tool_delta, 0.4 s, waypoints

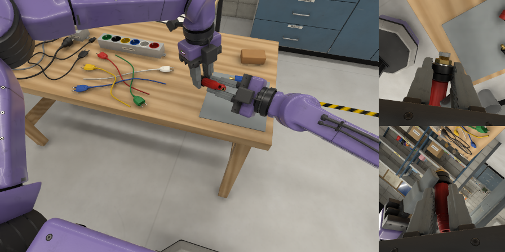R 66 386 411, -82 14 56, -28 75 -60, 20. L 36 392 438, 11 99 -3, 81 -7 58, 27. Camera 576, 0 81 58, 100 0 0

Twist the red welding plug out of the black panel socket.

R498499497494499487480 L501500500500500499473
